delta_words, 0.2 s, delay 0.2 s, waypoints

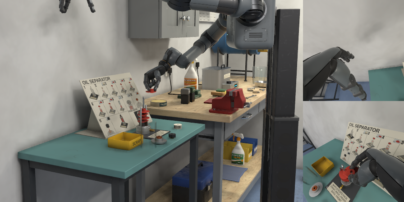R 4 289 1985, 0 80 -61, -99 11 14, 3, tips 16 34 123, 25 62 124, 6 45 64, -13 42 57. L -298 -78 1692, 0 100 -2, 100 0 -2, 96, tips 17 13 122, 29 -106 123, 6 -107 125, -18 -107 121. Base. Camera 502, 0 17 98, 100 0 0

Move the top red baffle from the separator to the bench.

R right 18 down 39 away 21 tipaway 0 close 3t504513496i499488496m500500500r500499500 L right 0 tipaway 1 B500500500
